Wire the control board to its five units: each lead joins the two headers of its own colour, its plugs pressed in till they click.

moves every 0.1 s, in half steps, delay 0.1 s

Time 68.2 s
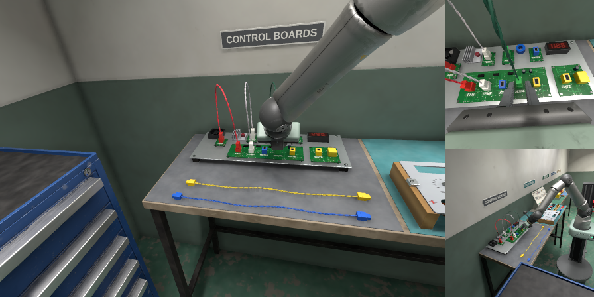C530 R539585409518572567597497477023e572482315

R523472438473482466505
R525482442467478461500
R522486448465476461500
R522492452463474463500
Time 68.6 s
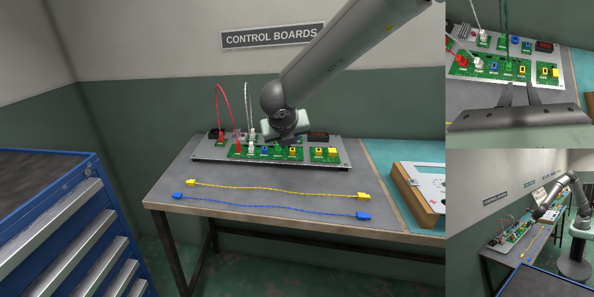C530 R544579395528579555595469495028e576478310

R524492452461474465500
R526492452460474467500e514500505
R524494452460474467500
R524496450458474469500
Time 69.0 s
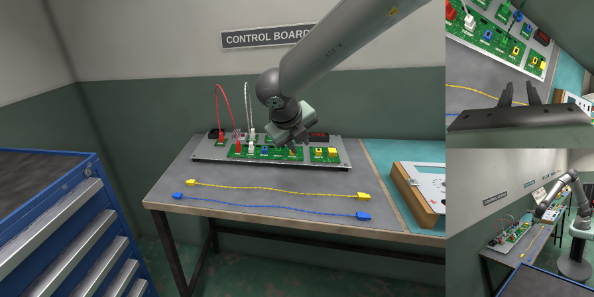C530 R549577384541583538582449526028e579477310

R524498450458474473500
R526500452456474475500
R526502452456474476500
R526504452456474478500
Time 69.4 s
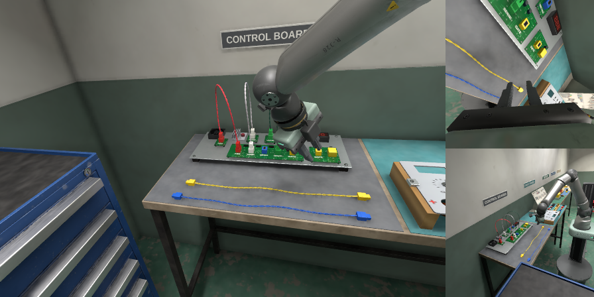C530 R554576374551583522564446555028e580477311

R526504452453474480500
R526508452451474480500
R528512452451476482500
R530518450451476484500
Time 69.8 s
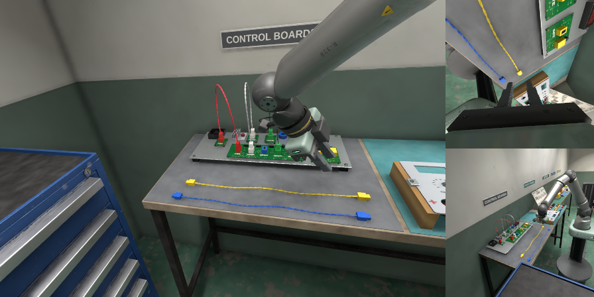C530 R560578362562578502540466585028e580479315

R534524446455478488500
R534536450465486491500e508512523
R531544458478492494500e506514525
R522544476490496497500
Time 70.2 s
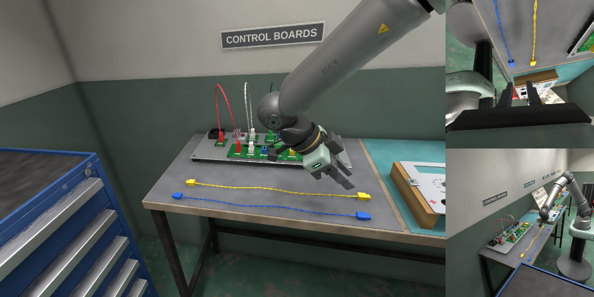C530 R568585351569571488526492596028e581482319

R513534489
R504520498
hold
hold
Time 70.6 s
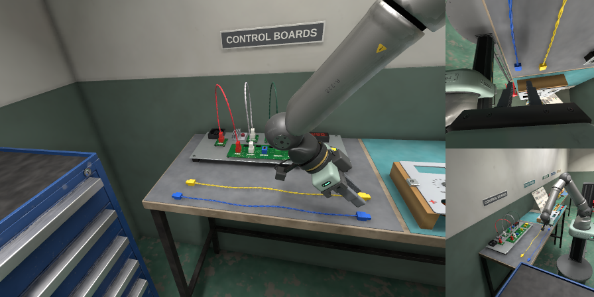C530 R570591348570570487524494597028e581484322

hold
R502506500498500502500
R504514500494500502500
R506522500494502502500
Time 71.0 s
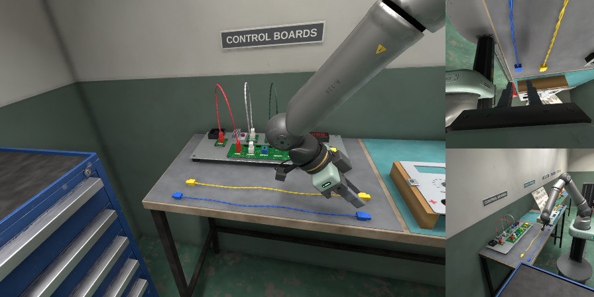C530 R570592348569571486524495597028e581484322

R508528501494502504500
R510532499
R510534499498500502500
R508534499498500500500
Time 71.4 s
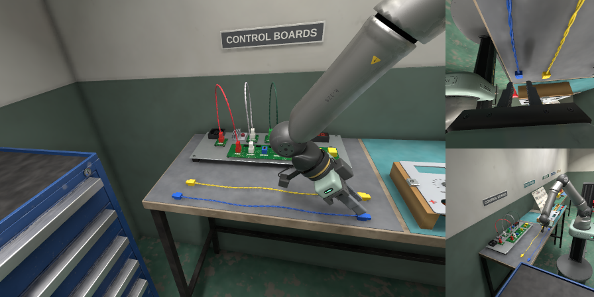C530 R572598348568571483525500597028e581487326

R510530499
R506520498
R502510498
R500506498
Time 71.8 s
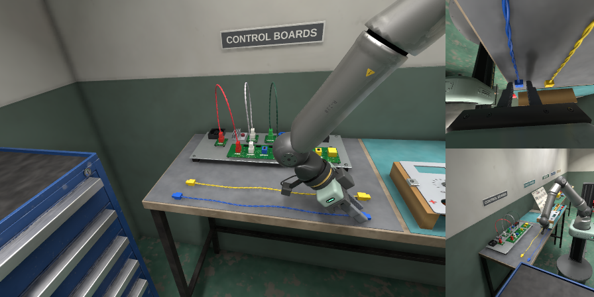C530 R574604348568571482525500597028e580490330

hold
hold
R500500500500500500472
hold
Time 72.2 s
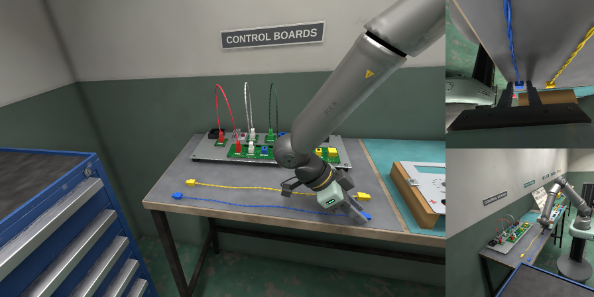C530 R574604348568571482525500597022e580490330

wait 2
R500498500
R500486502
R498472502
R494460502
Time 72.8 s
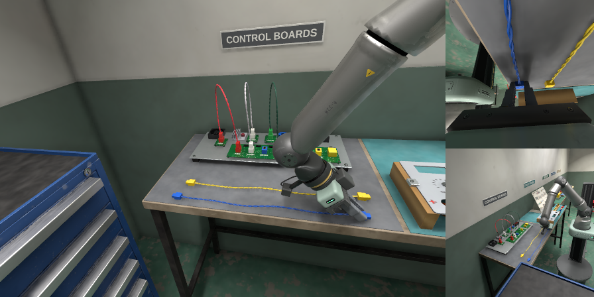C530 R574602348568571482525500597017e581488328

R494458502
R496472500
hold
hold
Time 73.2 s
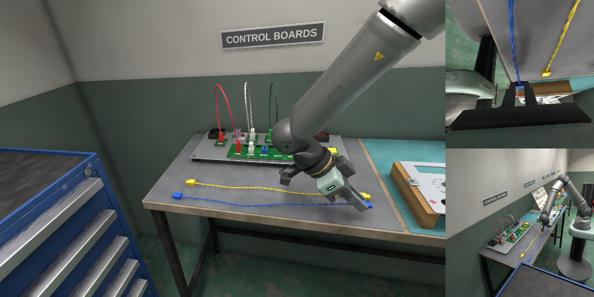C530 R573595348568571482525500597017e581485324

hold
R500482504
R497464514500500502500
R491456535501500508500
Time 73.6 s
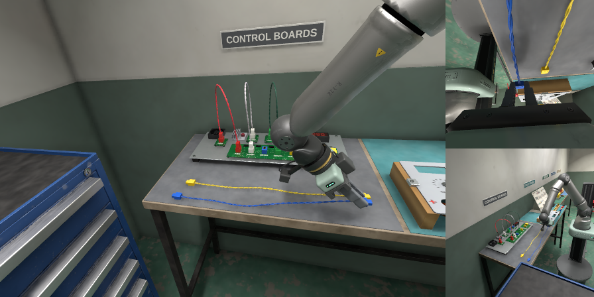C530 R572592349568571482525500597017e582485324

R486456557505500516500
R482460573508500527500e533486489
R480468581511500537500
R482480583513500545500
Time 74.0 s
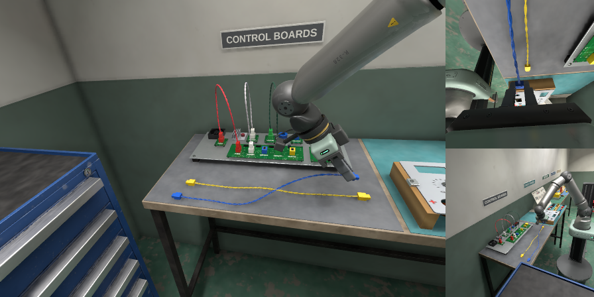C530 R569582365552584486526500597017e589481319

R482486581514498547500
R484490581516498547500
R486494583516500549500
R490498583514500549500e567512515
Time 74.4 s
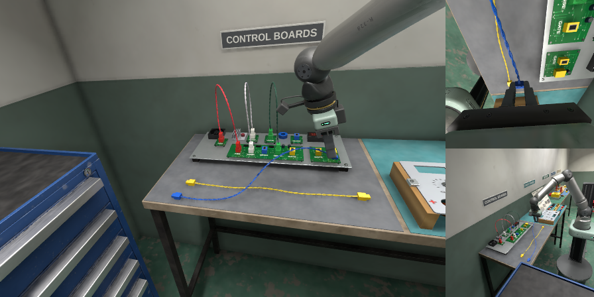C530 R565580383518598497525498597017e598479318

R492500584514500551500e586526529
R492498582512500551500e598540536
R492498582512498551500e607556542
R494500582512498551500e613572547
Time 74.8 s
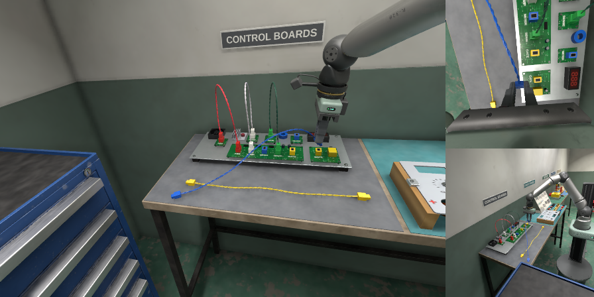C530 R563579399485599506525498597017e613485323

R494500580510500551500e613592549
R494500582510500551500e608612551
R493502584510500551500e596630552
R495504588509500545500e570640554
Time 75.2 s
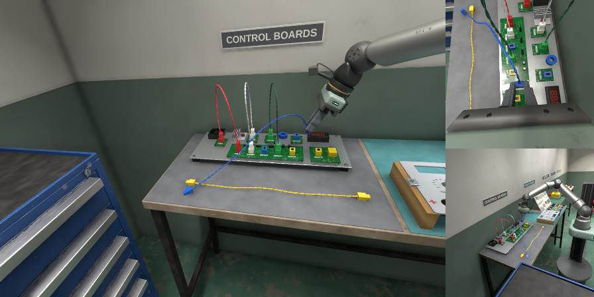C530 R562579418449585514525499597017e637505334

R495508590507500535500e538640553
R494518576506500521500e508618549
R496526556503500510500e489578535
R498530532e488544521
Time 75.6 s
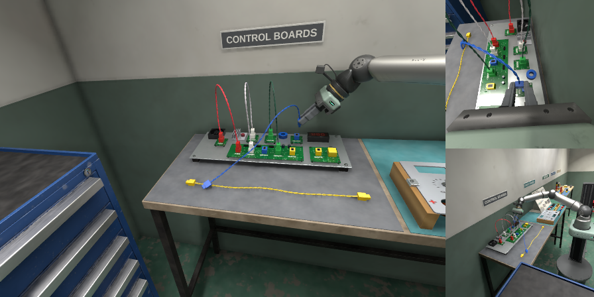C530 R562582437431570517525500597017e645537347

R497532512
R498520500
hold
hold
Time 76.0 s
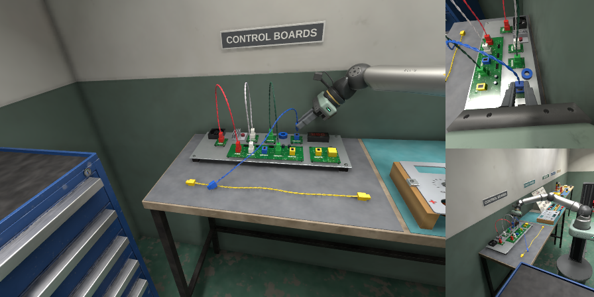C530 R561587438431570518525500597017e645541348

hold
hold
hold
R500502500
